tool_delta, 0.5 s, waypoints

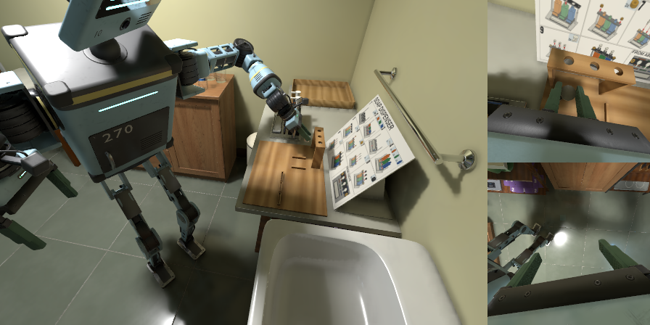R -374 360 275, 16 99 2, 8 1 -100, 110. L 275 561 847, 68 71 -18, -24 -1 -97, 26. Base. Camera 657, -1 64 77, 100 1 0

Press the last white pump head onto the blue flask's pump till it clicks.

R499500501 L544426415528496471490 B500500500
